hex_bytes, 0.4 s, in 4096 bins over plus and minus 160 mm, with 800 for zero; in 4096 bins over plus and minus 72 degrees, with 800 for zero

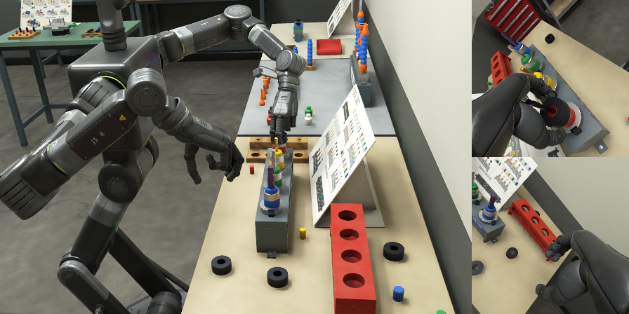R -77 490 868, 0 100 0, 98 0 21, 48, tips 15 15 124, 24 78 125, 6 79 126, -10 41 66, -21 39 60. L 91 664 1398, 0 100 1, 30 -1 95, 51, tips 15 -13 124, 24 -80 125, 6 -78 126, -10 -43 56, -22 -41 51. Base. Camera 832, -3 46 89, 100 7 0

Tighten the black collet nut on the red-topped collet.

7FD7FC8018008008007F88008008008008008008008008008008008008008008008037F67FF8008014EA78C8008008008008008008007E97F980180C8257FA80D822800800800
